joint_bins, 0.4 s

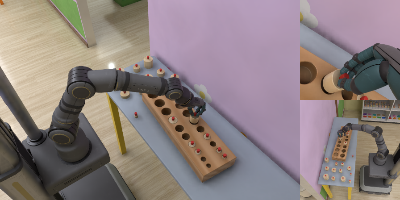R joints 33 21 7 90 4 33 -10, 541 -220 116, -1 0 -100, 94 -34 0, 6, tips 14 30 105, 21 48 106, 6 49 105. Torso joints 369. Base. Camera 38 -693 939, 35 58 -74, 83 -55 -4

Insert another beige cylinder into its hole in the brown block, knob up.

128 129 128 137 128 116 127 0 128 128 128 128 128 128 128 128 128 128 128 128 128
